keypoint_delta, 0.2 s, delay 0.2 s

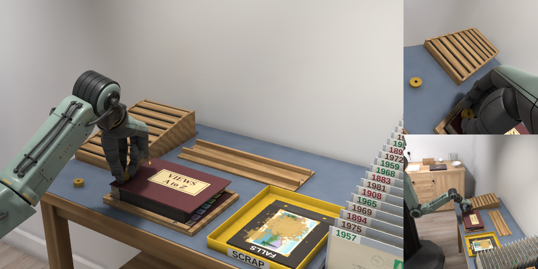R -182 601 1148, -1 100 0, 31 0 95, 13, tips 18 41 148, 32 72 150, 8 72 148, -14 49 76. Base. Camera 666, -1 41 91, 100 2 0

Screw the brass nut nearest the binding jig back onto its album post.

R499500500496500519506500483t507531487i497484495m500487494r500501495 B500500500
